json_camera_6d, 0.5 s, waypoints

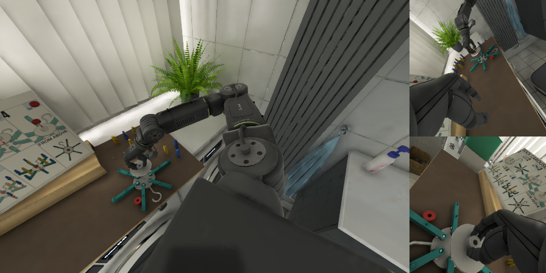R -263 117 550, 0 68 73, -97 17 -16, 18, tips 13 23 104, 20 52 106, 5 54 105, -9 35 47, -18 35 43. L -519 303 236, 0 68 73, -46 65 -61, 14, tips 12 -21 104, 12 -58 105, 6 -36 62, -8 -34 55, -18 -33 50. Base. Head -63 47. Camera 584, 0 -69 -73
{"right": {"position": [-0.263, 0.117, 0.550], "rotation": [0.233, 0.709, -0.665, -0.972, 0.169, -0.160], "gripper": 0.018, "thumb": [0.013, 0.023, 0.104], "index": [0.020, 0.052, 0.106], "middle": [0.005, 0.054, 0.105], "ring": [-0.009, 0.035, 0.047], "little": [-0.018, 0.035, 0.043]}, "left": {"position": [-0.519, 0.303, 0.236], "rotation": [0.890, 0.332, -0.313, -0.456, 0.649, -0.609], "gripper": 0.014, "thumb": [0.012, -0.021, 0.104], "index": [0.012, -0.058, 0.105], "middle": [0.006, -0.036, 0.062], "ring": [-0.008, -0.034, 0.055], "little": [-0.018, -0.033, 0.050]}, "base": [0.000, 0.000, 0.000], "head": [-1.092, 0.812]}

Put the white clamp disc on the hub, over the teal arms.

{"right": {"position": [-0.265, 0.147, 0.555], "rotation": [0.294, 0.698, -0.653, -0.956, 0.214, -0.202], "gripper": 0.003, "thumb": [0.014, 0.036, 0.100], "index": [0.019, 0.046, 0.104], "middle": [0.005, 0.047, 0.102], "ring": [-0.009, 0.037, 0.047], "little": [-0.018, 0.035, 0.043]}, "left": {"position": [-0.519, 0.303, 0.236], "rotation": [0.890, 0.332, -0.312, -0.456, 0.650, -0.608], "gripper": 0.013, "thumb": [0.012, -0.021, 0.104], "index": [0.012, -0.058, 0.105], "middle": [0.006, -0.036, 0.063], "ring": [-0.008, -0.034, 0.054], "little": [-0.018, -0.033, 0.050]}, "base": [0.000, 0.000, 0.000], "head": [-1.092, 0.812]}
